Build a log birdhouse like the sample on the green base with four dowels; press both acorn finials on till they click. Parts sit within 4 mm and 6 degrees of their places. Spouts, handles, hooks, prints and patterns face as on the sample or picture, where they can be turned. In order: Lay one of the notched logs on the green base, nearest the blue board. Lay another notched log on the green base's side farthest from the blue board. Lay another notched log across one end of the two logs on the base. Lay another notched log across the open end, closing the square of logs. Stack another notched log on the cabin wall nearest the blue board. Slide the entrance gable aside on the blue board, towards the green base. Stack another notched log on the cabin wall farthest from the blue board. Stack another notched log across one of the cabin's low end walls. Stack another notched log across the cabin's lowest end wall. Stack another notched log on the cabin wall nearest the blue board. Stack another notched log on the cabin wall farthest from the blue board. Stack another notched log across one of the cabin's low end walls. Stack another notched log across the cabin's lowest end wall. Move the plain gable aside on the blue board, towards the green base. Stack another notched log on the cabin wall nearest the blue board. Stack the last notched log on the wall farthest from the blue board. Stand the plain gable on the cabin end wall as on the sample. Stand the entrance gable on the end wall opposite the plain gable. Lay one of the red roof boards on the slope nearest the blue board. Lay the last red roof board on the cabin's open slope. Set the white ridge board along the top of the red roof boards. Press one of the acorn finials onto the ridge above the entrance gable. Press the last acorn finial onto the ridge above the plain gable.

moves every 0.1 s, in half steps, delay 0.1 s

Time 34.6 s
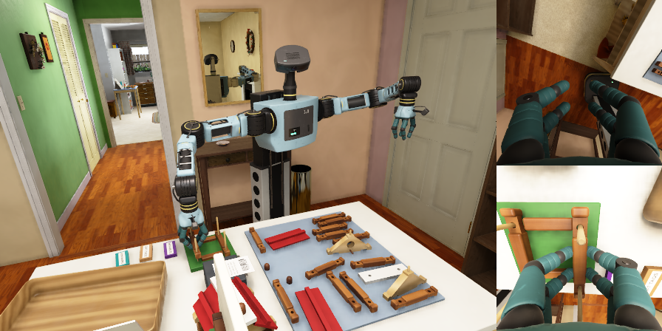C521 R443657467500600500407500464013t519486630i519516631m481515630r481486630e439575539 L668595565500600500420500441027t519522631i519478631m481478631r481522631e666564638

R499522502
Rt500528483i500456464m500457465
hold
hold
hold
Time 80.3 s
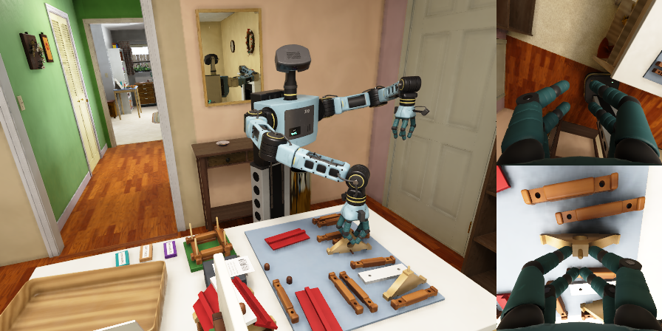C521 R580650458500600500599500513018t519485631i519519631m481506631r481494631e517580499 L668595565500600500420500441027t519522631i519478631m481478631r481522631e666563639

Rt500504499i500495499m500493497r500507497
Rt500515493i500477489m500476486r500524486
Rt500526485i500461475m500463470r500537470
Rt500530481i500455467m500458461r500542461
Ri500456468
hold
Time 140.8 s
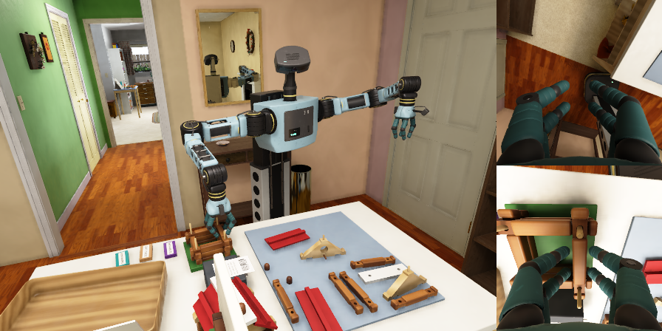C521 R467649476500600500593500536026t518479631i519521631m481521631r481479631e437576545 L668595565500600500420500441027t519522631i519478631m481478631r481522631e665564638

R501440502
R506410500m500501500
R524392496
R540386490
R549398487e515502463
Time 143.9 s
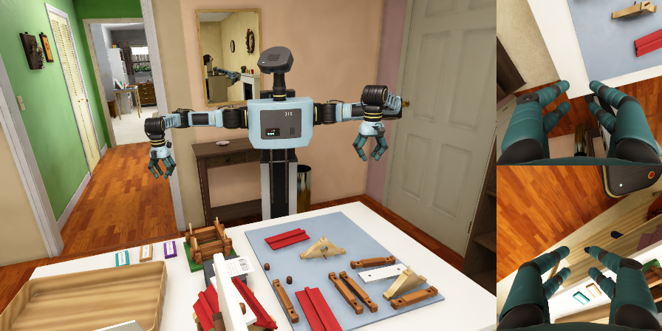C521 R395620556500600500594500466026t518479631i519521631m481522631r481479631e410575631 L599595501500600500400500508027t519522631i519478631m481478631r481522631e645564557

B494499423
B494499427
B494499433
B495499438
B496499444
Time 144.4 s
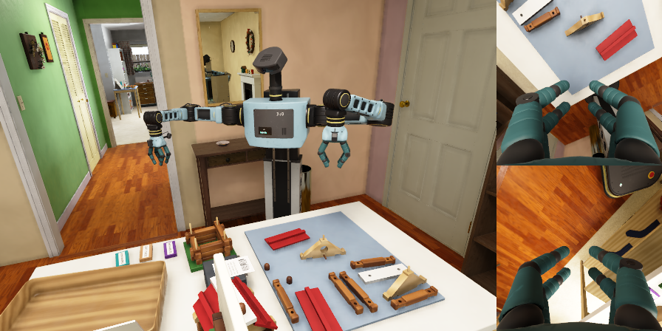C521 R382620599500600500582500442026t518479631i519521631m481522631r481479631e416575667 L564595491500600500406500534027t519522631i519478631m481478631r481522631e624564533

R502498501502500501500 B496499451
B496499459
B497499467
B498500475
B499500483
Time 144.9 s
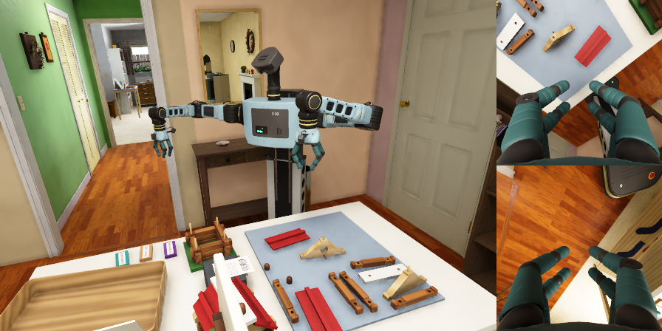C521 R380620624500600500572500430026t518479631i519521631m481522631r481479631e424575685 L544595490500600500412500548027t519522631i519478631m481478631r481522631e610564523

B500500492
B501501493
B502504484
B504507469
B506511456
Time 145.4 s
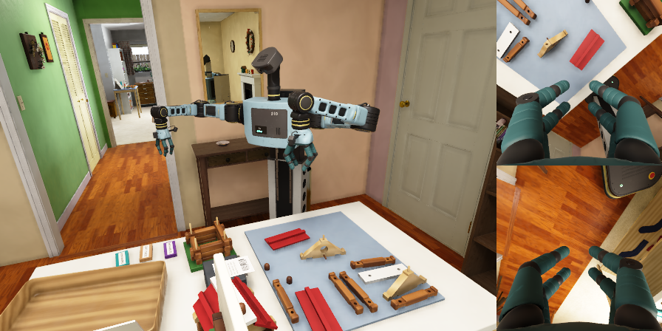C521 R381620631500600500568500427026t518479631i519521631m481522631r481479631e428575691 L537595488500600500415500553027t519522631i519478631m481478631r481522631e604564517

B508513445
B509515436
B510516430
R502500501 B510517426
B510517426
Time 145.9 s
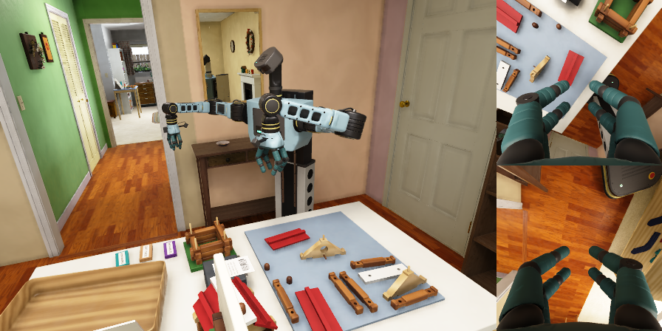C521 R391620660500600500548500412026t518479631i519521631m481522631r481479631e451575706 L508595483500600500430500572027t519522631i519478631m481478631r481522631e580564495

B510517429
B509516434
B508514442
B507511452
B505508464
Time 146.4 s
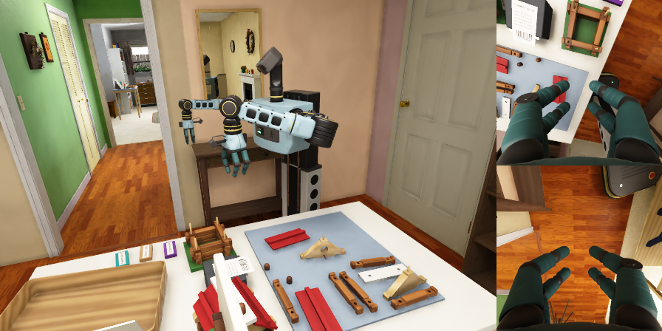C521 R406620684500600500527500404026t518479631i519521631m481522631r481479631e476575715 L480595485500600500449500586027t519522631i519478631m481478631r481522631e552564480

B503505478
B501502491
hold
hold
hold
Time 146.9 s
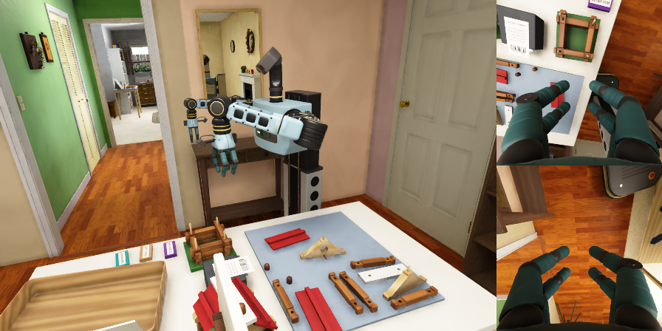C521 R410620688500600500523500403026t518479631i519521631m481522631r481479631e480575716 L475595486500600500452500588027t519522631i519478631m481478631r481522631e547564479

hold
R502500499 L502502499
R502510501e498512499 L502512499e498512499
R502526501e500526500 L504528501e500526500
R502544501e500542500 L504544501e500542500
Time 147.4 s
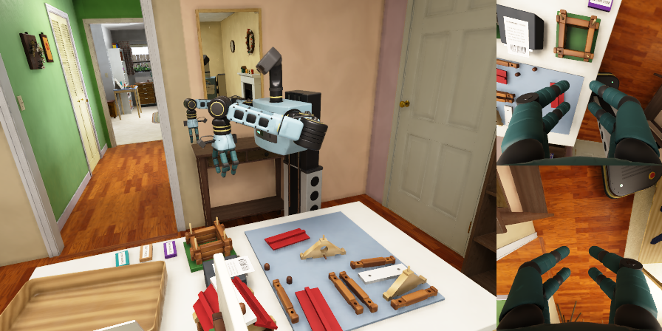C521 R410622688500600500523500403026t518479631i519521631m481522631r481479631e480576716 L475596486500600500452500588027t519522631i519478631m481478631r481522631e547565479

R502552499e500550500 L502550501e500552500
R502546499e498552499 L502546501e498550501
R502530499e498538499 L502530501e496536501
R504514501
hold
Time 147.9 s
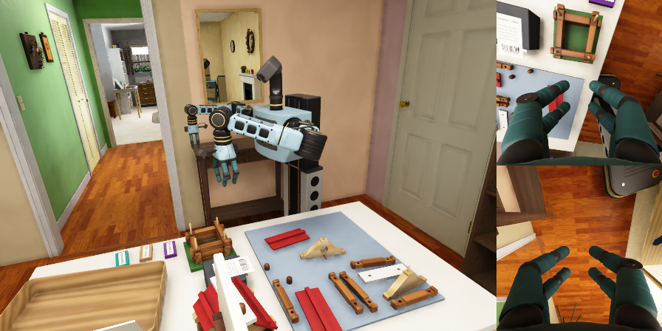C521 R410630688500600500523500403026t518479631i519521631m481522631r481479631e480584716 L475604487500600500452500588027t519522631i519478631m481478631r481522631e547574479

hold
hold
hold
L513506489500494500500
L529514477500488500500
L556530455500476500500
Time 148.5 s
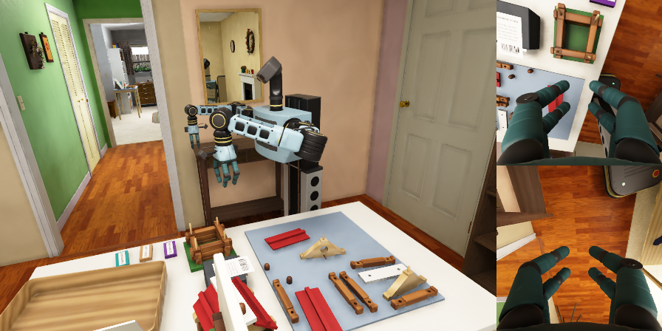C521 R410630688500600500523500403026t518479631i519521631m481522631r481479631e480585716 L476605485500600500450500587027t519522631i519478631m481478631r481522631e549574478

R502498499 L581544433500466500500
L600556416500456500500
L614564405500450500500
L619566400500448500500
L622568399500446500500
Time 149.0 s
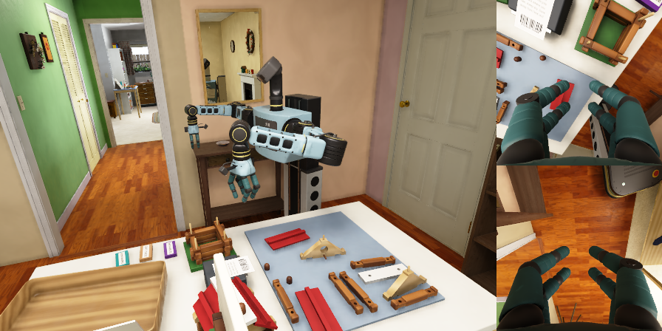C521 R410630688500600500523500403026t518479631i519521631m481522631r481479631e480585716 L497617467499600500425499566027t519522631i519478631m481478631r481522631e568580479

L623568399500446500500
L623568399499446498500
L623566399499446498500
L623566399498446499500
L624566398498446499500
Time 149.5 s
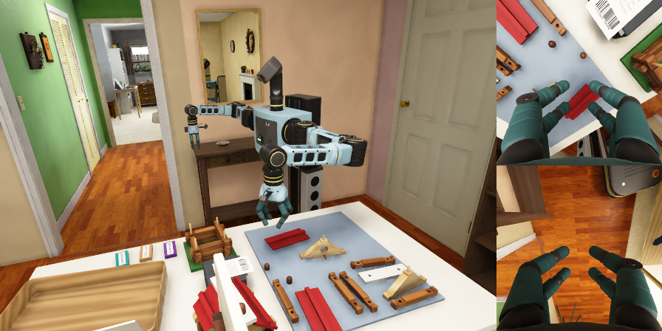C521 R410630688500600500523500403026t518479631i519521631m481522631r481479631e480585716 L519630449500600501407499537027t519522631i519478631m481478631r481522631e585583485

L624568398498446499500
Re501500498 L624568398498446499500e523508513
L622568399498446499500
L621566401498446499500
L616564404498448499500
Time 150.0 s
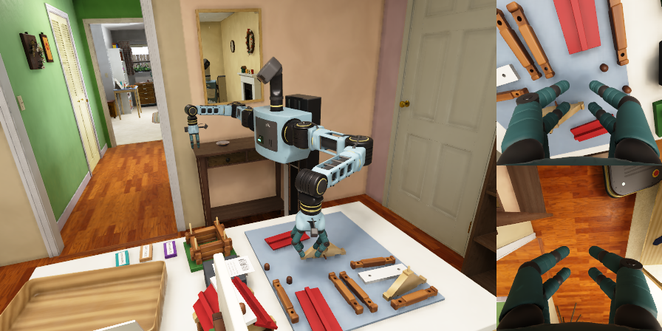C521 R410630688500600500523500403026t518479631i519521631m481522631r481479631e480585716 L543644428499600501400499500027t519522631i519478631m481478631r481522631e590584487

L603556414498454499500
L586546429496462499500
L563534447496472499500
L543522464496480499500
hold
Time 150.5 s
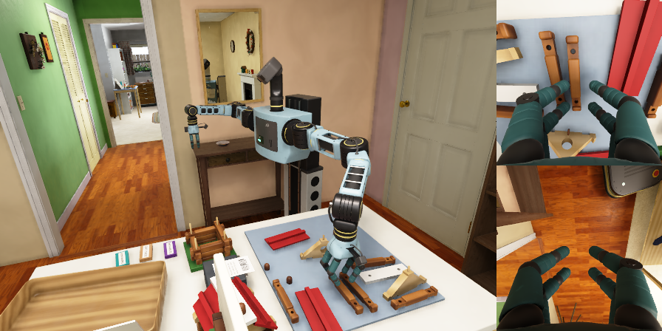C521 R410630688500600500523500403026t518479631i519521631m481522631r481479631e480585716 L560653414499600501403500474027t519522631i519478631m481478631r481522631e585585485

L508504492
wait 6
L499500502
hold
hold
hold
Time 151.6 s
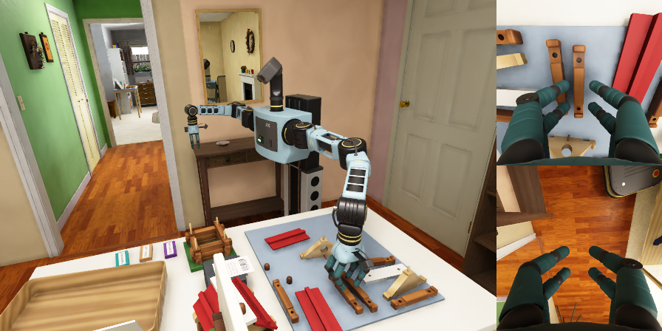C521 R410630688500600500523500403026t518479631i519521631m481522631r481479631e480585716 L560654413500600500404500472027t519522631i519478631m481478631r481522631e584585484

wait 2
L499512502
L495524503
L495536503502500499500
L498540501
L499538502
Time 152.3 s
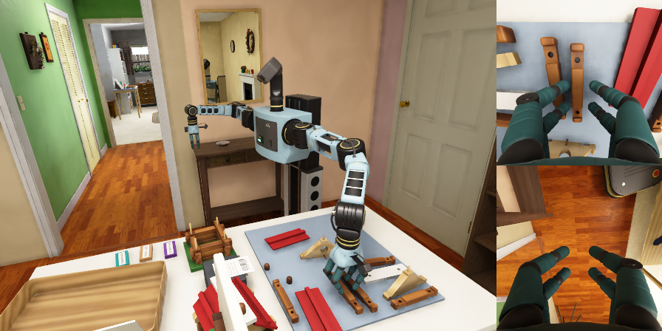C521 R410630688500600500523500403026t518479631i519521631m481522631r481479631e480585716 L560659413500600501404500472027t519522631i519478631m481478631r481522631e582586483

L501532502
L501520502
hold
hold
hold
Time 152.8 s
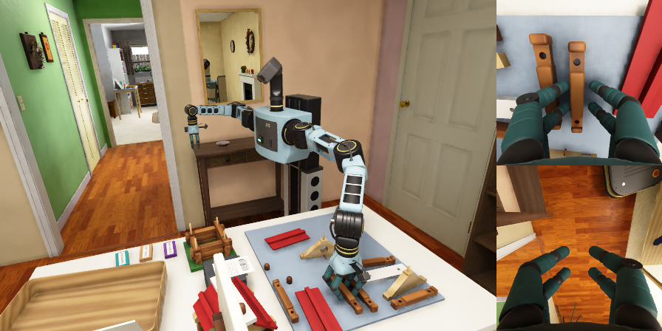C521 R410630688500600500523500403026t518479631i519521631m481522631r481479631e480585716 L560663413500600501404501472027t519522631i519478631m481478631r481522631e581587483

hold
Lt500495500i500505500m500505500r500495500
L502498501
Lt500495500i500505500m500505500
Lt500494500i500505500m500505500r500495500
Lt500499500i500501500m500505500r500495500
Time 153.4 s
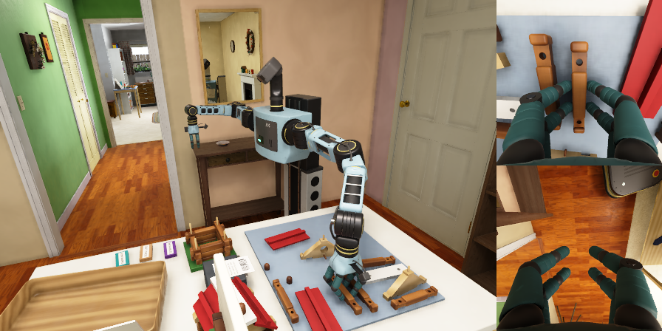C521 R410630688500600500523500403026t518479631i519521631m481522631r481479631e480585716 L560663413500600501404501472018t519517632i519483631m481483631r481517631e581587483

Lt500494498i500510497m500509497r500491497
Lt500482491i500529485m500527486r500473486
Lt500471482i500542470m500541470r500459471
Lt500468480i500545465m500544465r500457466
Lt500470481
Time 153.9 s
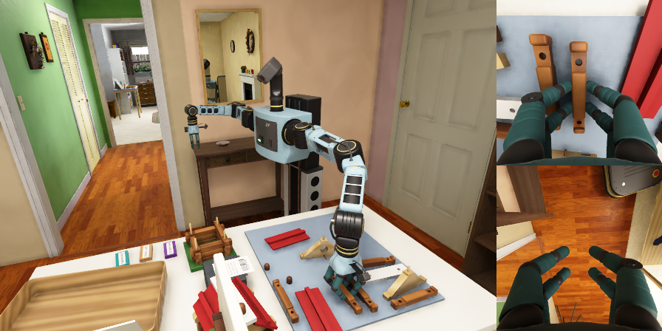C521 R410630688500600500523500403026t518479631i519521631m481522631r481479631e480585716 L560663413500600501404501472013t519514630i519485631m481485631r481515630e581587483

L501490502m500543466r500458467
L501476502
L487456509
L461436522499498502500
L425430539
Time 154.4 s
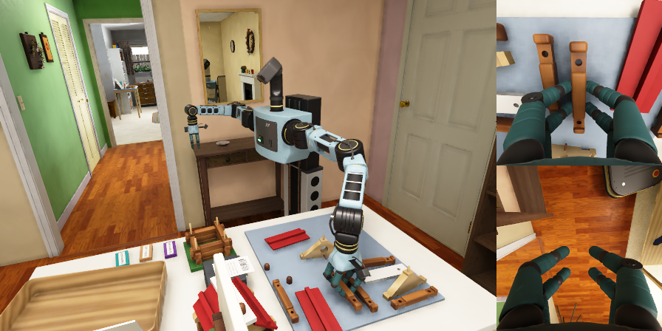C521 R410630688500600500523500403026t518479631i519521631m481522631r481479631e480585716 L558658414500600501404500472013t519514630i519485631m481485631r481514630e583586484

L393436555500496500500
L372444566
L357452572500496500500
L353456573
L352456575
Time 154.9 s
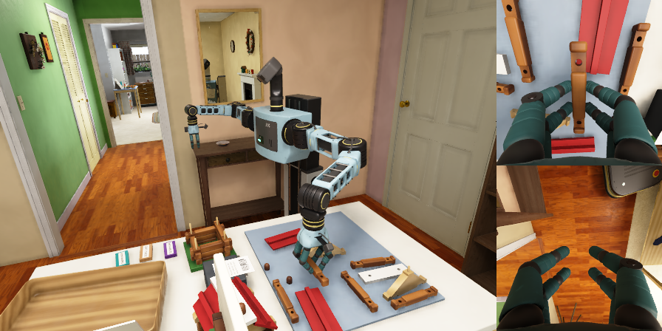C521 R410630688500600501523500403026t518479631i519521631m481522631r481479631e480585716 L533646426500600500405500470013t519514630i519485631m481485631r481514630e583585484

L354458576501498502500
L354458576
L354460576501496502500
Re499500502 L354462578e411496477
L352466577500496500500e402494479
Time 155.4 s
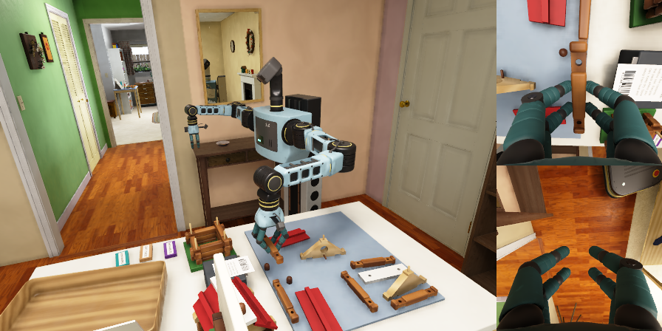C521 R410630688500600500523500403026t518479631i519521631m481522631r481479631e480585716 L500638443500600500405500468013t519514630i519485631m481485631r481514630e570585479

L352474577e392494486
L352482577e384496493
L350490577499498502500e377498501
L352496575499496502500e373498510
L357498574
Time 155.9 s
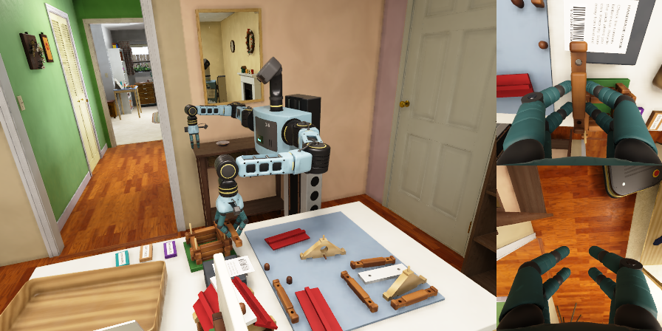C521 R410630688500600500523500403026t518479631i519521631m481522631r481479631e480585716 L473635456500600500406500466013t519514630i519485631m481485631r481514630e546584478

L369498569
L385498561499498502500t500471483i500544465
L410498548
L436498534
L463500521
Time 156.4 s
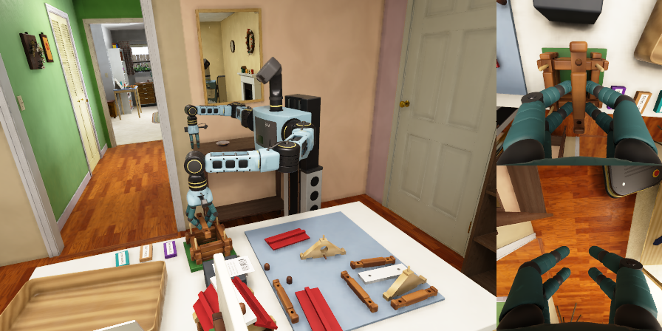C521 R409630688500600500523500403026t518479631i519521631m481522631r481479631e480585716 L451635468500600500406500465013t519514630i519485631m481485631r481514630e526584484

L483500510
hold
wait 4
L504498499
L505498497
hold
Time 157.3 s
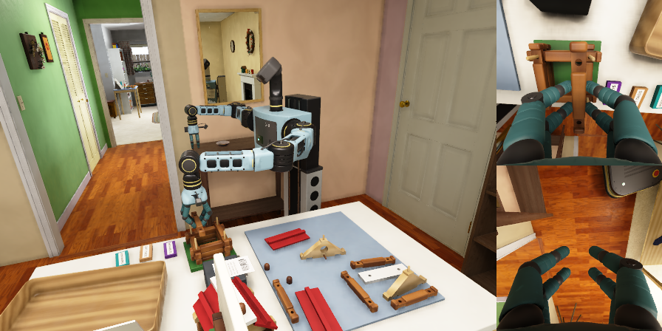C521 R410630688500600500523500403026t518479631i519521631m481522631r481479631e480585716 L448635469500600500406500465013t519514630i519485631m481485631r481514630e523584485

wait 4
Li500544464m500544464
hold
hold
hold
L493504496504500501500
L483510493505500504500
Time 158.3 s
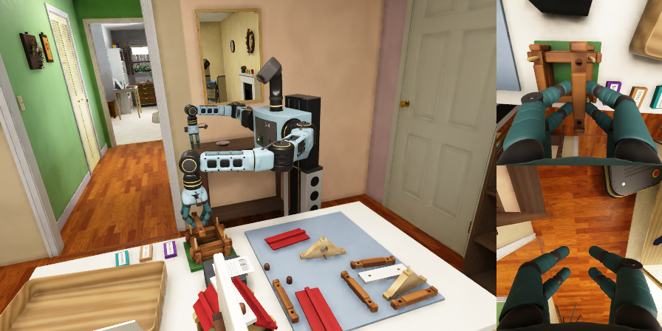C521 R410630688500600500523500403026t518479631i519521631m481522631r481479631e480585716 L448635469500600500406500465013t519514630i519485631m481485631r481514630e523584485

L474516491509502505500
L471518492509502505500
L479522494
L488524497
L499526498
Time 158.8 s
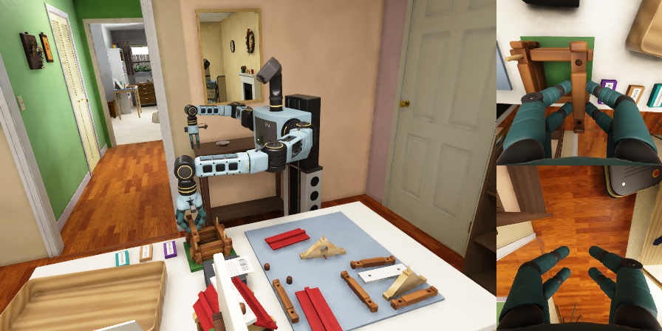C521 R409630688500600500523500403026t518479631i519521631m481522631r481479631e480585716 L443639467498600505406500466013t519514630i519485631m481485631r481514630e517586489

L502532499
L502544501
L502554501
L502550501
L504540501
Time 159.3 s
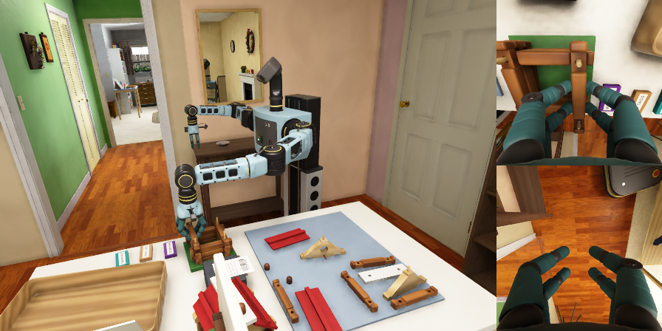C521 R410630688500600500523500403026t518479631i519521631m481522631r481479631e480585716 L443648467498600505406500466013t519514630i519485631m481485631r481514630e517589489

L504524501
hold
hold
hold
hold
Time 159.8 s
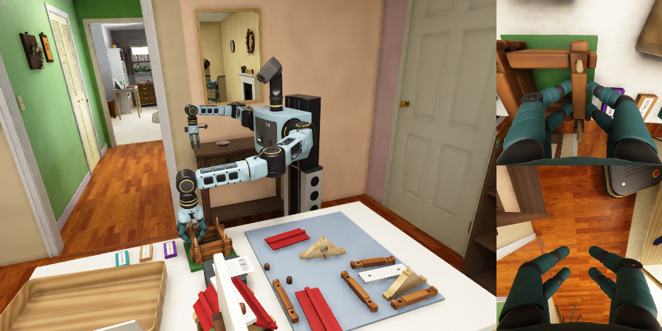C521 R410630688500600500523500403026t518479631i519521631m481522631r481479631e480585716 L443650468498600504406499466013t519514630i519485630m481485631r481515630e517590489

L502500499500500500500
Lt500471484i500544465
hold
hold
L502500499500500500500
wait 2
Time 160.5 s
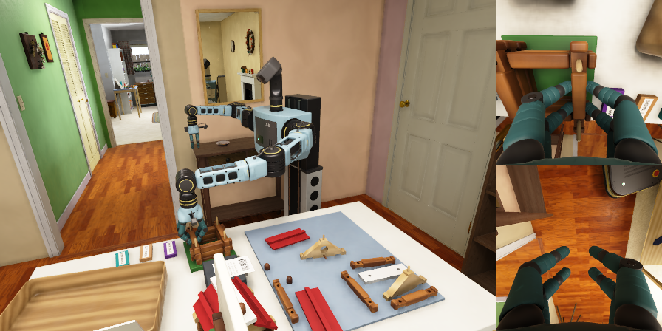C521 R410630688500600500523500403026t518479631i519521631m481522631r481479631e480585716 L443650467498600503406500466013t519514630i519485630m481485631r481515630e516590489

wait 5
L502500499500500500500t500477488i500538474m500538473r500464475
Lt500491496i500516493m500517493r500484493
Lt500501500i500499500m500499500r500501500
Lt500503500i500497500m500497500r500503500
Lt500503500i500496500m500496500r500504500
hold
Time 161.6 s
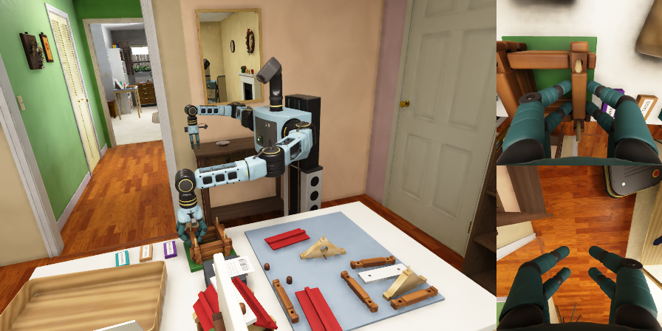C521 R409630688500600500523500403026t518479631i519521631m481522631r481479631e480585716 L443650467499600503406500466020t519518630i519482631m481482631r481518631e516590490

hold
Lt500502500m500498500
Li500499500r500501500
Lt500502501i500499500r500502500
L504498501i500499500m500499500
L504486501503500503500
L504470501t500501500
L513436497
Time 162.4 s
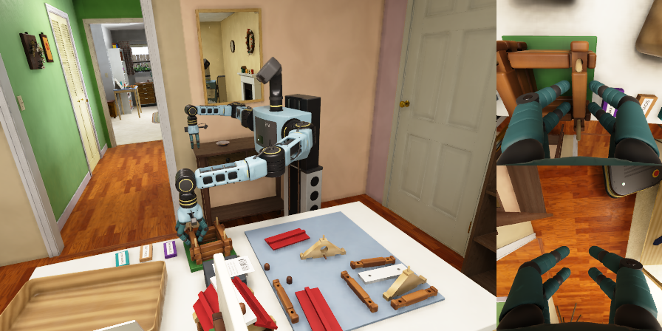C521 R409630688500600500523500403026t518479631i519521631m481522631r481479631e480585716 L443648467498600504406499466026t519521631i519479631m481479631r481521631e517590489

L527408491
L567416475i500499500
L610444456
L643476442
L659494434501500498500
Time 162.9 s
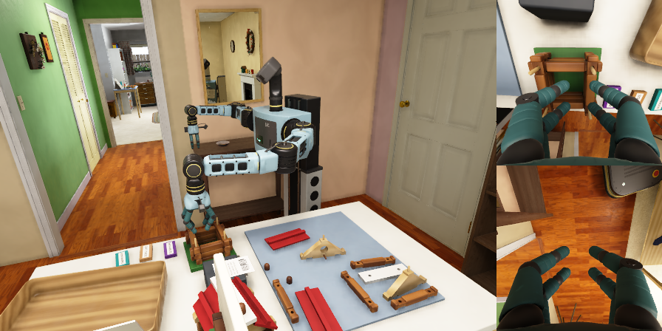C521 R409630688500600500523500403026t518479631i519521631m481522631r481479631e480585716 L456635462497600504406498466027t519522631i519478631m481479631r481522631e532585481

L664502434
L666508434499500498500
L665514436
L665522436499502498500
L663526435
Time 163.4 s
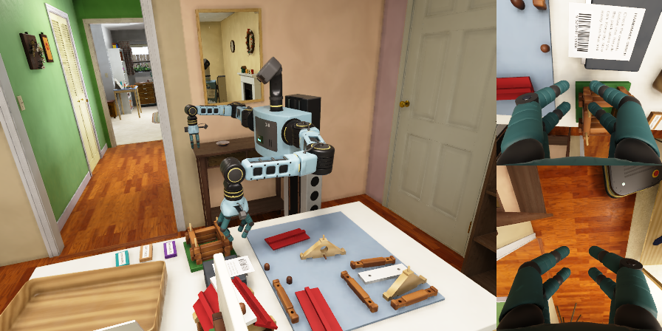C521 R410630688500600500523500403026t518479631i519521631m481522631r481479631e480585716 L489637448497600503406498466027t519522631i519478631m481479631r481522631e560585478

L663530435
L661532435499500498500
L661532435
L661532435
L661532437499500498500
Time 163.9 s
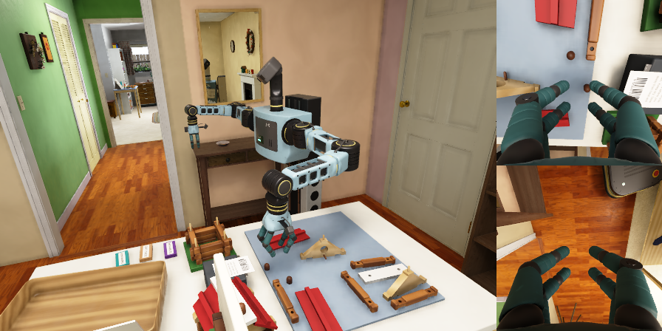C521 R410630688500600500523500403026t518479631i519521631m481522631r481479631e480585716 L521644435498600503406499466027t519522631i519478631m481479631r481522631e580584483

L661532437
L661532437497502497500
L658532438
L654530439
L638526445496500499500
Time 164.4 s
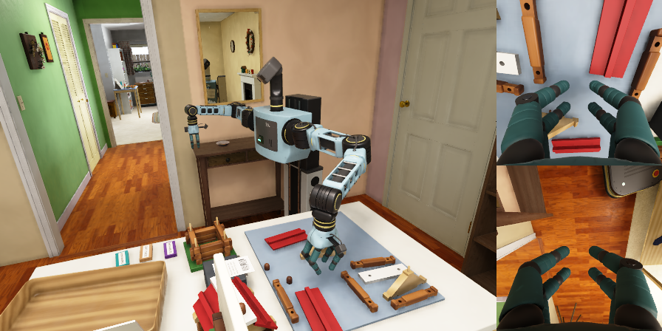C521 R410630688500600500523500403026t518479631i519521631m481522631r481479631e480585716 L555651421499600502406500467027t519522631i519478631m481479631r481522631e589583487

L619522454
L588516466
L562510478
L535504487
L516502494499500498500
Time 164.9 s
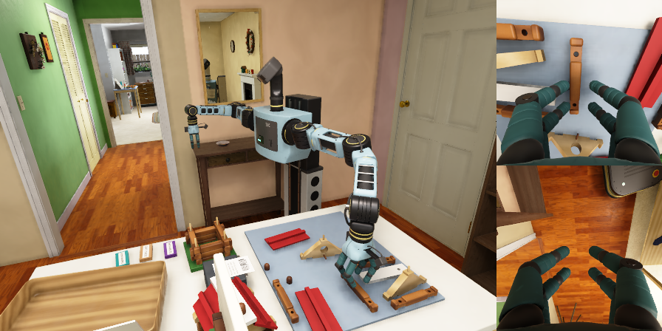C521 R410630688500600500523500403026t518479631i519521631m481522631r481479631e480585716 L570654415499600501406499467027t519522631i519478631m481479631r481522631e589583487

hold
hold
hold
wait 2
L499498504
hold
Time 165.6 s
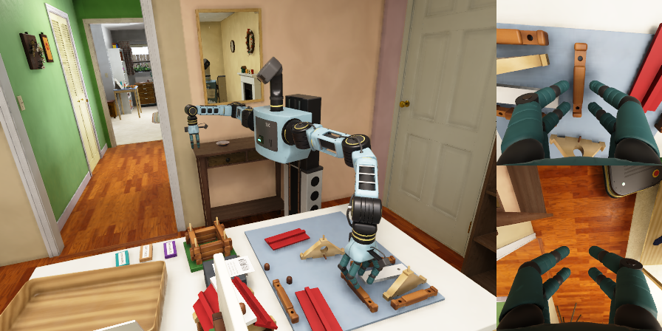C521 R410630688500600500523500403026t518479631i519521631m481522631r481479631e480585716 L570654414500600501406500467027t519522631i519478631m481479631r481522631e589583487

hold
hold
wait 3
L502512501500504500500
L504526499500508500500
L506538500
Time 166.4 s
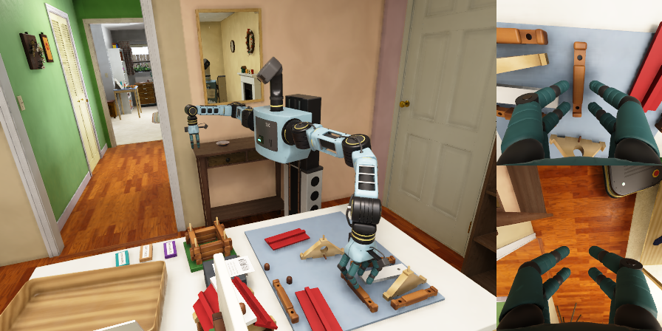C521 R410630688500600500523500403026t518479631i519521631m481522631r481479631e480585716 L570655415500600501405500469027t519522631i519478631m481479631r481522631e588583486

L504540499498506501500
L504536499
L502530501
L502520501
L499510502500500500500
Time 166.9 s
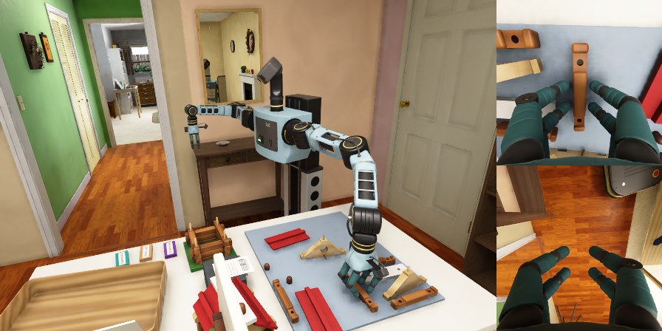C521 R410630688500600500523500403026t518479631i519521631m481522631r481479631e480585716 L571663414500600500404500471027t519522631i519478631m481479631r481522631e587585486

hold
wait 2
Lt500495500i500504500m500505500r500496500
hold
Lt500495500i500504500m500505500
Lt500495500i500504500m500505500r500496500
